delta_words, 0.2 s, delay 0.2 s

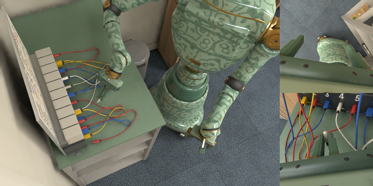R -98 1119 523, -42 70 -58, -81 0 59, 11. L 386 1251 358, 0 100 0, -87 0 50, 110. Base. Camera 2041, 7 89 44, 100 -8 0

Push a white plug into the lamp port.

R left 29 up 35 near 16 cw 17 close 11 L right 0 B500500500
